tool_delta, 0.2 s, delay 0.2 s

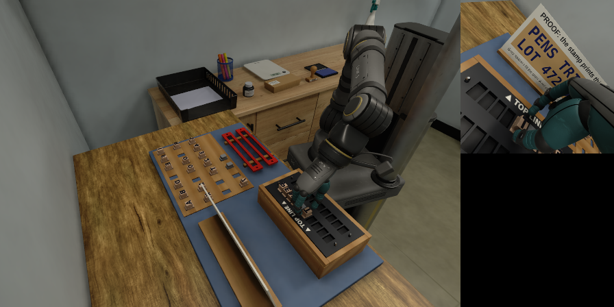R 154 446 344, 1 100 2, -90 2 -43, 11, tips 18 20 105, 18 58 105, 4 28 69. Base. Camera 550, -1 65 76, 100 1 0

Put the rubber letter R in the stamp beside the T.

R418533486500500499500t500500500i500500500m500500500 B500500500
